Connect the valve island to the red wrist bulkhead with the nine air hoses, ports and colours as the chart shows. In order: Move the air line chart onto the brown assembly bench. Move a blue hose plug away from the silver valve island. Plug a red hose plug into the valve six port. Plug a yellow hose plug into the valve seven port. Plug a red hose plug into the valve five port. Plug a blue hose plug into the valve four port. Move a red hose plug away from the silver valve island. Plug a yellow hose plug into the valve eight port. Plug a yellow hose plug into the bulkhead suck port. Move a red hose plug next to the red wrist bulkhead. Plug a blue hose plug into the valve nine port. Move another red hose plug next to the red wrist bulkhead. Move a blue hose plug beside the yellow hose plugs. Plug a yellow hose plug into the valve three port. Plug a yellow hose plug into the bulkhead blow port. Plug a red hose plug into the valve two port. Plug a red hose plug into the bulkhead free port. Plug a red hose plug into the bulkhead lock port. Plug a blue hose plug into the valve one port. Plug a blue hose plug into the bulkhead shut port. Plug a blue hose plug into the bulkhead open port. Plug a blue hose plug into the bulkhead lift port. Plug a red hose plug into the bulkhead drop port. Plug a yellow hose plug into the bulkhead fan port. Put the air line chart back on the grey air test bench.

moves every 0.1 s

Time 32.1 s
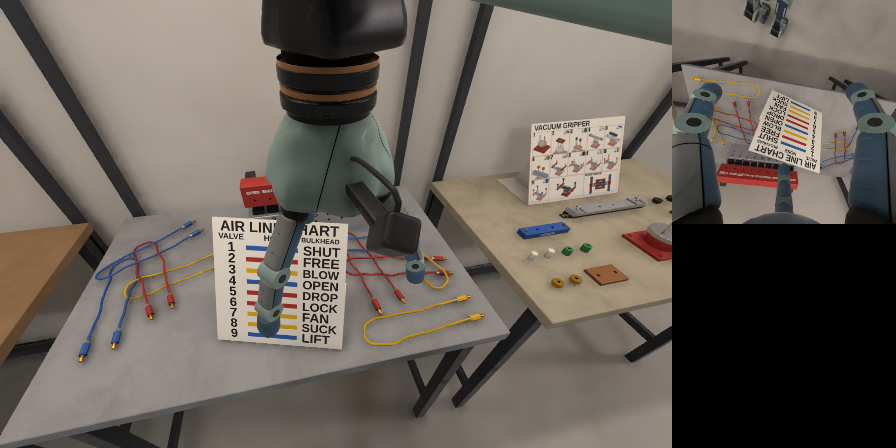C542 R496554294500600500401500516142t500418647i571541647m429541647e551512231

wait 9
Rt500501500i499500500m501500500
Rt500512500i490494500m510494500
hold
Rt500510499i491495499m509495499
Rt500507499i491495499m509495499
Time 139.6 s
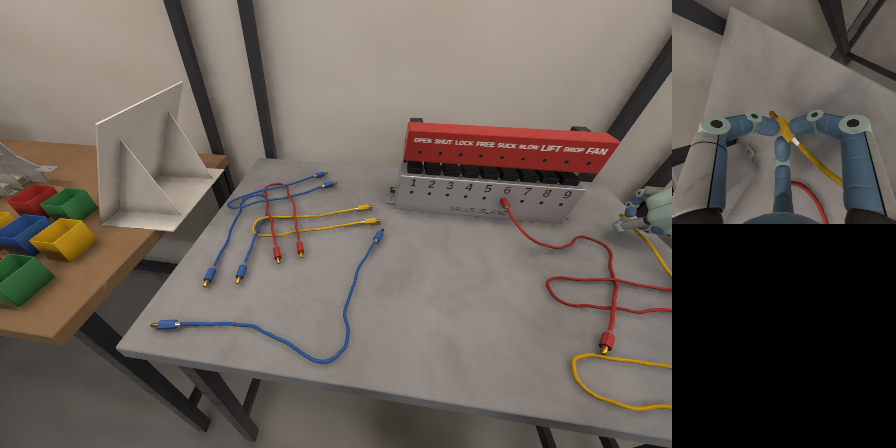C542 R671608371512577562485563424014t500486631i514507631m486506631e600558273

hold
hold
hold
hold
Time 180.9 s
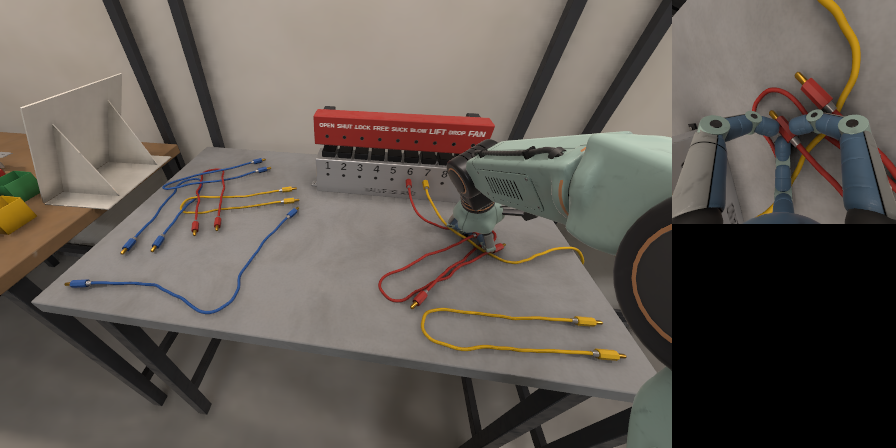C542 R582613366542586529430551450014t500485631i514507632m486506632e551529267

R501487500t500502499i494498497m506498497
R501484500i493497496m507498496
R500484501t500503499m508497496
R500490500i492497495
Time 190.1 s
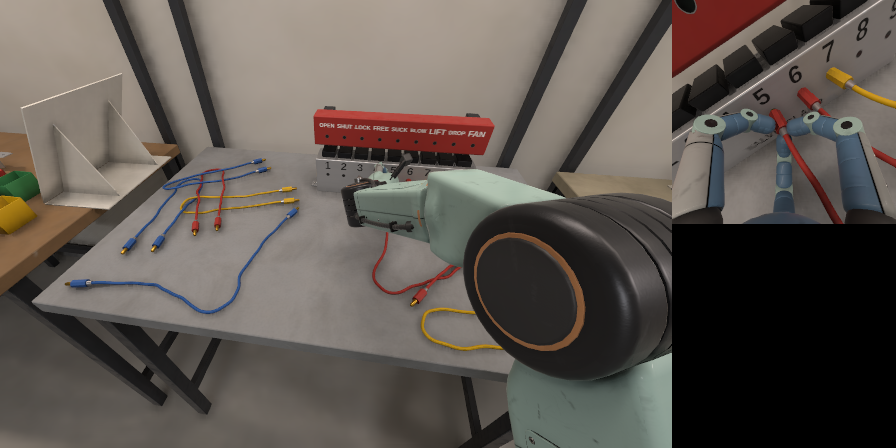C542 R535602401540539583539574445012t500481632i510507633m491506633e535537276

R503502510t500509495i490494491m510494491
R504502511t500515491i482489483m518489483
R502502509t500518488i477485477m523485477
R500501508
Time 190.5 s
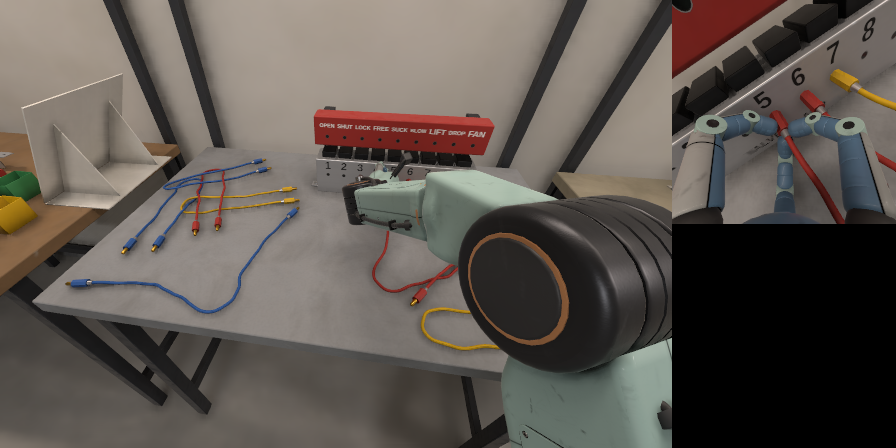C542 R536602403541539583539574446012t500483631i511508632m491507632e535539278

R498499506
R498498505
R499497505
R500496505
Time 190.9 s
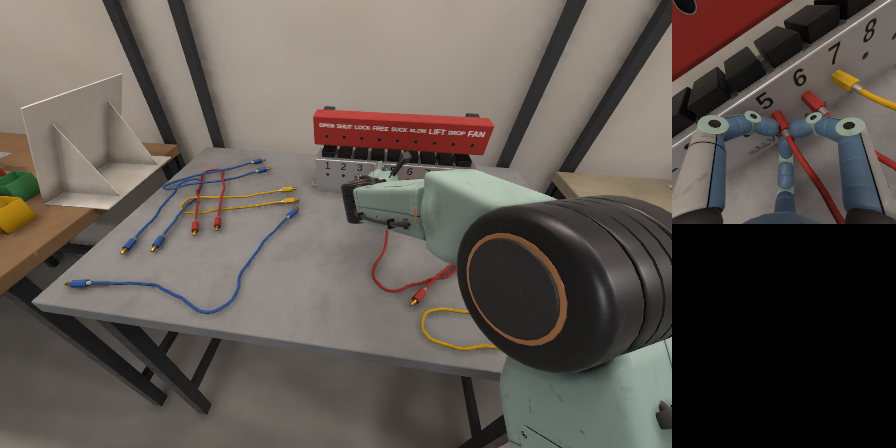C542 R535602403541539582539574445011t500485631i511509632m491508632e534539278

R501496505
R503497505
R504499504
R504501504
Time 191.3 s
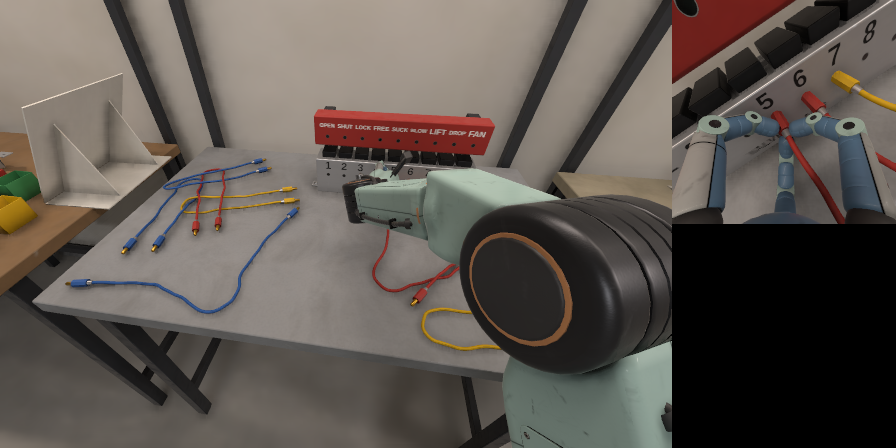C542 R536602403540539583539574446011t500485631i511509633m491508632e535539277

R503501505
R501500504
R500500501
R500500498
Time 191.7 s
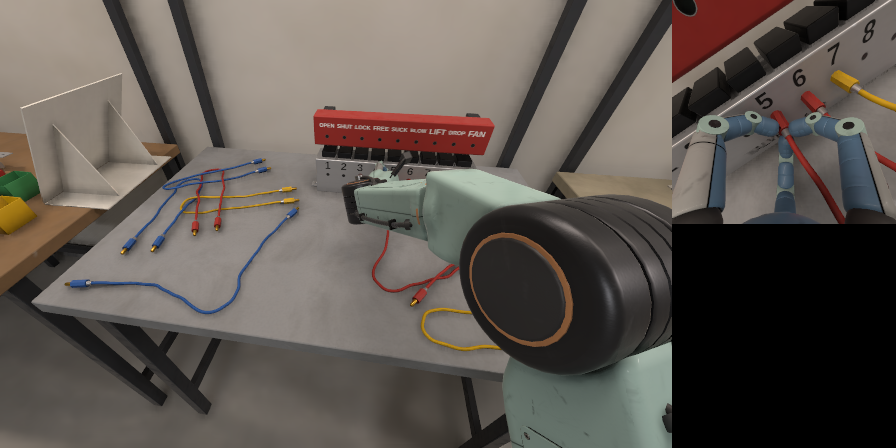C542 R536602402540539583539574446011t500485631i511508633m491508633e534538277

R500500495
R500500494t500518487i475484474m524483474
hold
hold
Rt500520485i474484472m525484472
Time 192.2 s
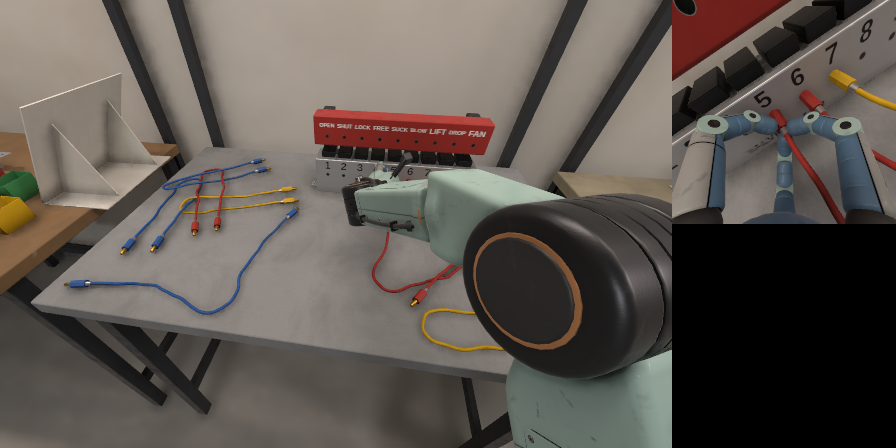C542 R536602401540539583539574446010t500483632i510506634m492506634e535538276

hold
hold
Rt500518487i476486475m523486475
Rt500509494i488493486m511493486
Rt500498499i504502496m495502496
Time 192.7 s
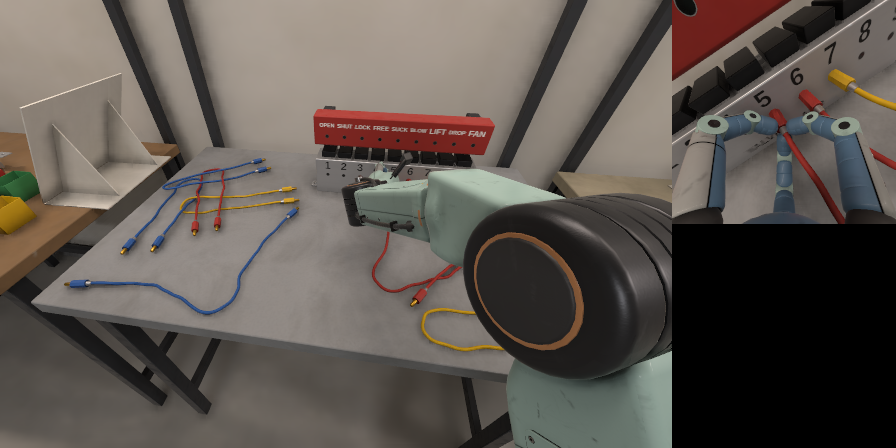C542 R536602401540539583539574446010t500484632i510506635m491506635e535538276

Rt500493501i510505498m489506498
Rt500492501i511506499m487507499
Rt500494501m491505501
R500501500t500499500i503502500
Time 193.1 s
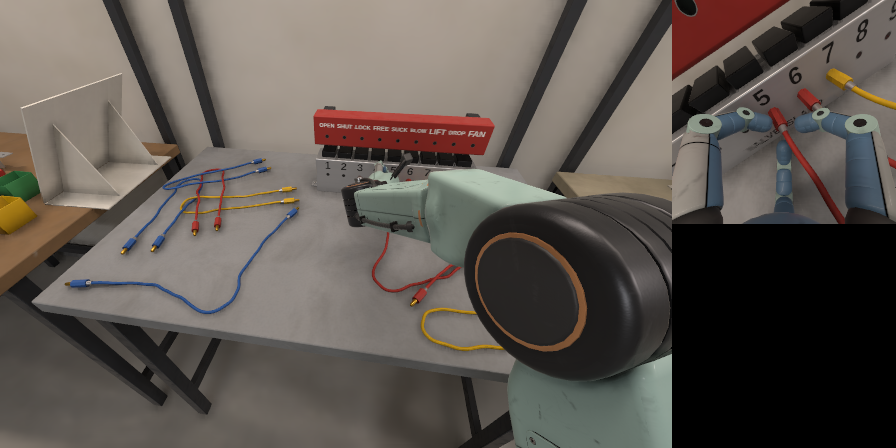C542 R535602401540539583539574446028t500477633i519511632m481511632e535537276

Rm500500501
hold
hold
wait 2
R499500496
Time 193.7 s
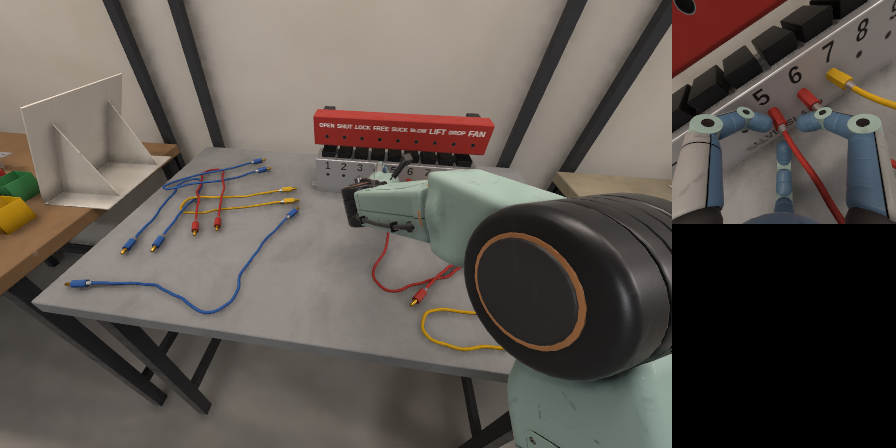C542 R535602401540539583539574446030t500477633i520512632m480512633e535537276

R498500490
R496499482
R494498475
R490496470
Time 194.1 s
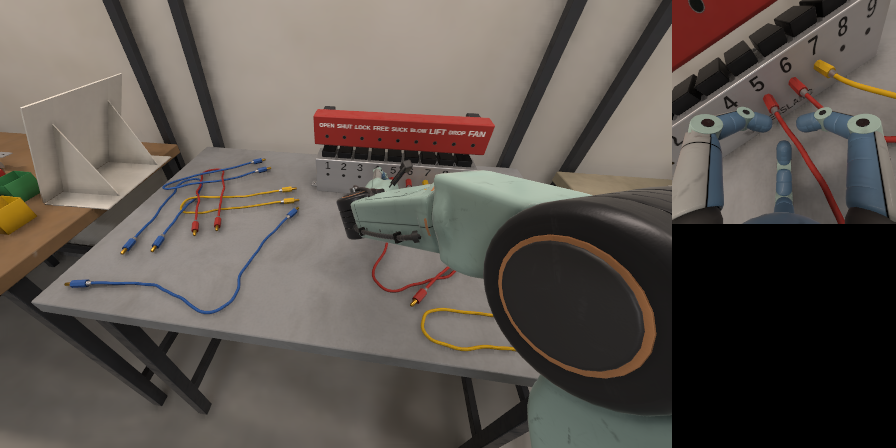C542 R533601392540539583539574446030t500477633i520512632m480512633e535533271

R486493469
R483491472
R482489479
R486490488
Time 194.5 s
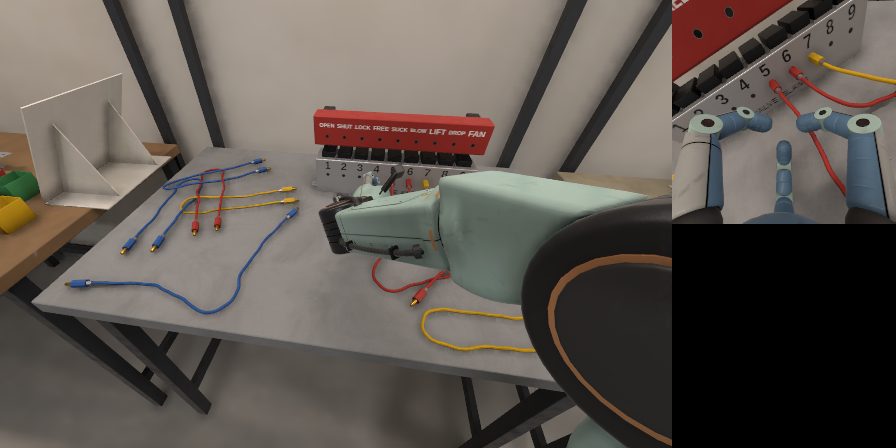C542 R526597381540539583539575446030t500477633i520512632m480512633e535528264

R493495495
hold
hold
hold
hold
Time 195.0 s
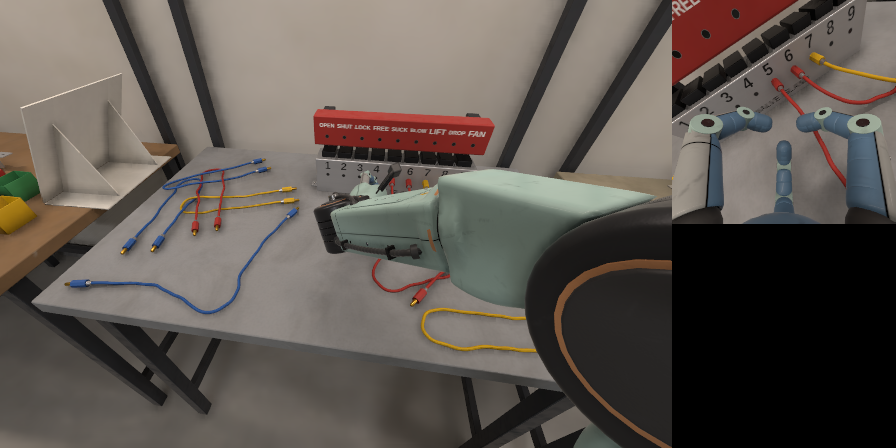C542 R525596380540539583539574446030t500477633i520512632m480512633e534527263

R489498496499502503500t500501499i498499499m502499498
R478496493498504507500t500504498i496497498m505497497
R467494489497508512500t500501500i499499500m502499499
R460493487496511516500t500502499i497498499m503498499
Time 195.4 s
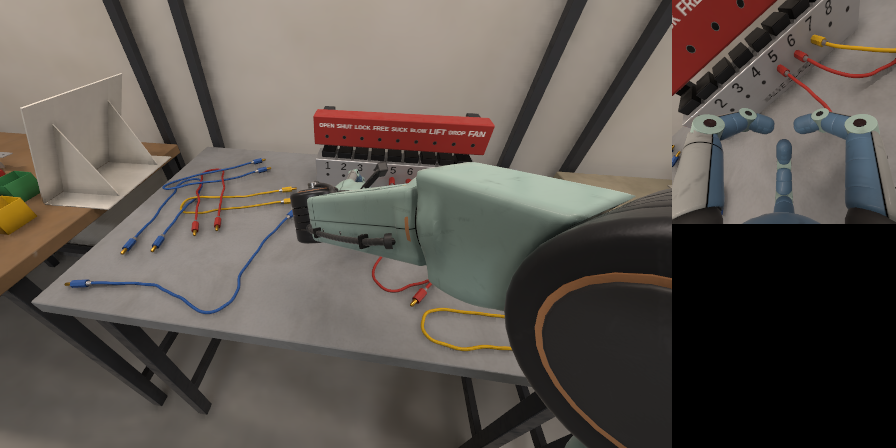C542 R516595377541545579527577442024t500480631i518510631m483510631e531527262

R459493487495513518500t500498502i501501502m498501502
R462493488494513519500t500499501i501501501
R464494489494512519500
R463494488494512519500
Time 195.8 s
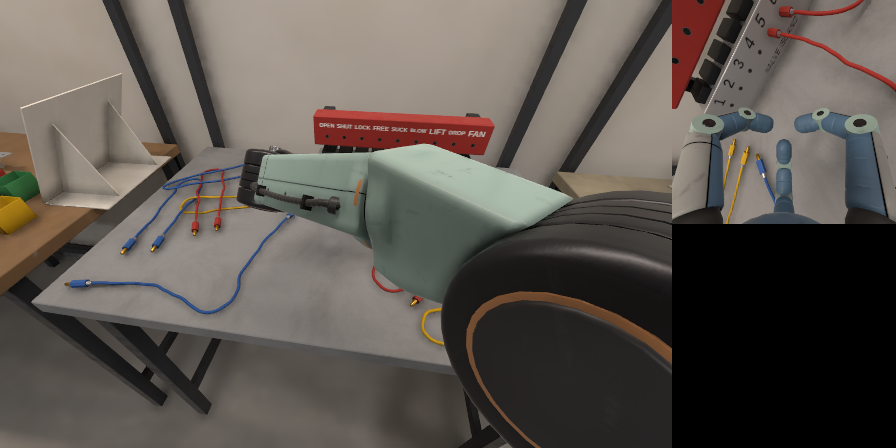C542 R497592371539565565489574433027t500478633i519511632m482511633e525530264

R462493488495513518500
R462493487495512517500
R466495489496509513500
R475496492498505508500
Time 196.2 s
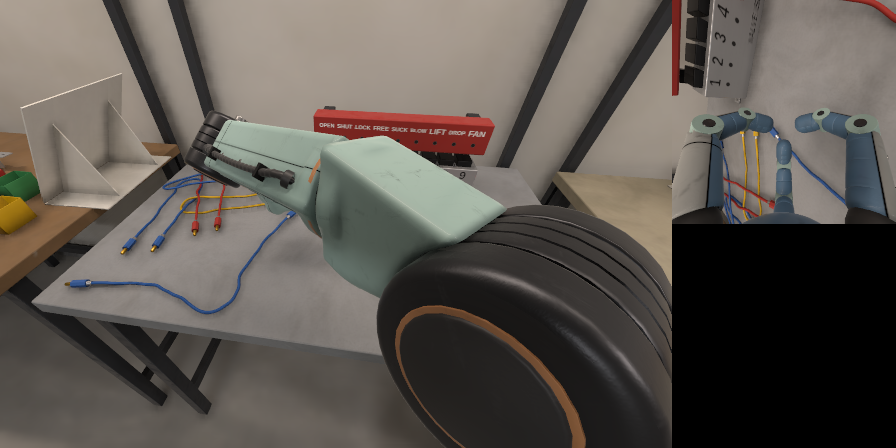C542 R481590365533577555463564433027t500478633i519511632m481511633e518534266

R486498496499503504500
hold
R500500500
hold
B500501500
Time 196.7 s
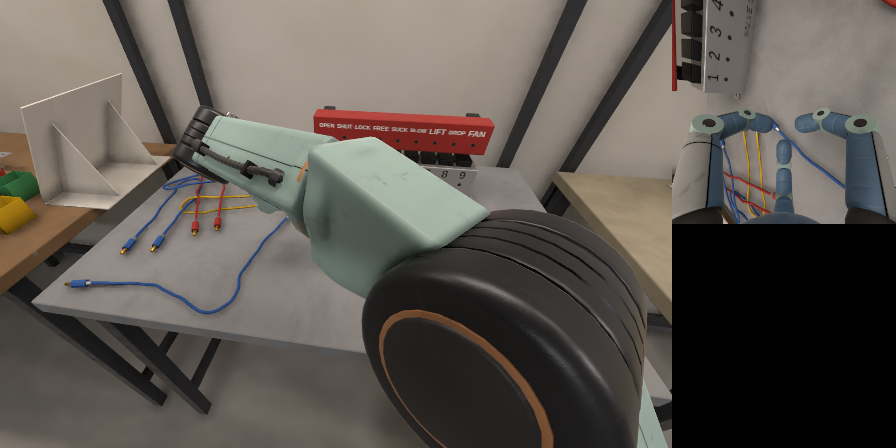C542 R479589365532578554460563433027t500478633i519511632m481511633e516535266

B502505500
B506512500
B510520500
B513526500
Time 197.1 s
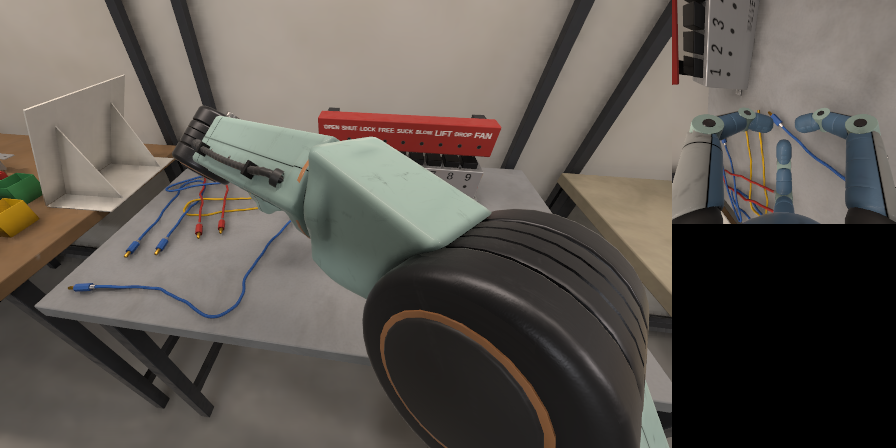C542 R479589365532578554460563433027t500478633i519511632m481511633e516535266

B514529500
B514530500
B513527500
B511522500
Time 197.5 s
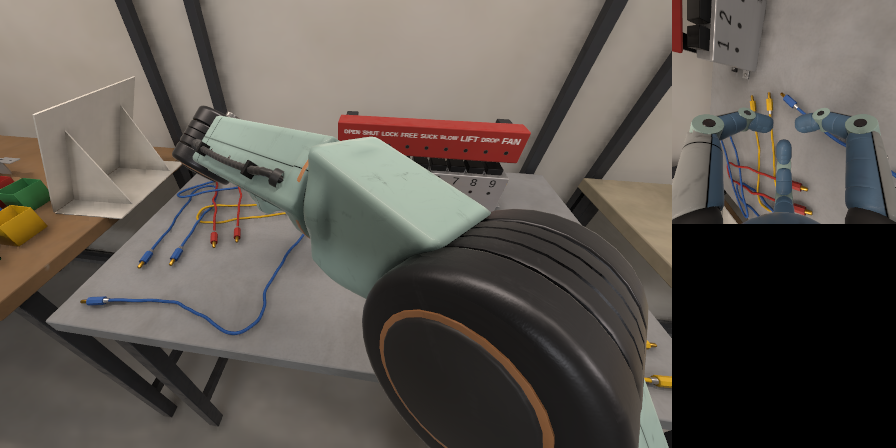C542 R479590365532578554460563433027t500478633i519511632m481511633e516534266

B508516500
B503508500
hold
hold
